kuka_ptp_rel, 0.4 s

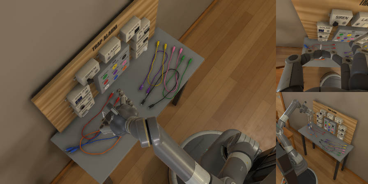R joints -100 51 -116 73 24 94 62, 545 388 415, 67 5 -74, 11 -99 3, 0, tips 0 -11 158, 30 94 176, 0 7 161, -30 95 176. Torso joints 498. Base. Camera 237 573 1490, 25 -29 -92, -70 -71 3

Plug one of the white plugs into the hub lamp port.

; hold
